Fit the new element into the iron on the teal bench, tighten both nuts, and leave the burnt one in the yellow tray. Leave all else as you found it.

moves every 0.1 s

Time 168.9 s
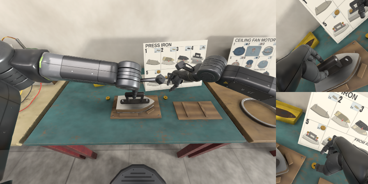C547 R545588344470595500499500600019t515523625i515571625m506543574r490541566l479539559e621549268 L496587329498600501501501400014t515473624i515433626m507455563r490458556l478458551e418527299 E500537

Lt500502500i500498500
Lt500502500i500498500
Lt500505500i500495500m500501502r500500501l500501501
Lt500508500i500492500m500501505r500502503
Li500494500m500502507r500501506l501502505
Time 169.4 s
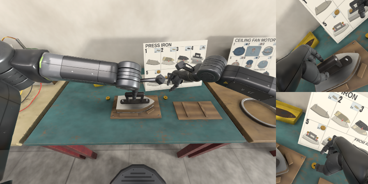C547 R545588344470595500499500600019t515523625i515571625m506543574r490541566l479539559e621549268 L495587329498600501501501400024t515479624i515426626m507456567r490460558l478459552e418527299 E500537

Lm499501507r500501504l501501504
Lm499500506r500500503
Lr500500502l501501503
Lr500500502
Lr500500502l500501502
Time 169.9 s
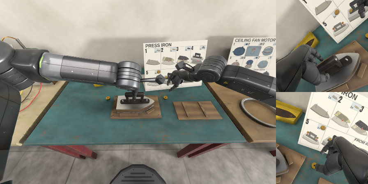C547 R545588344470595500499500600019t515523625i515571625m506543574r490541566l479539559e621549268 L495587329498600501501501400027t515482624i515424626m506457574r490460564l479462558e418527299 E500537

Lr500500502l500500502
Lr500500502
Lm500500501
hold
L499493499
L499483499
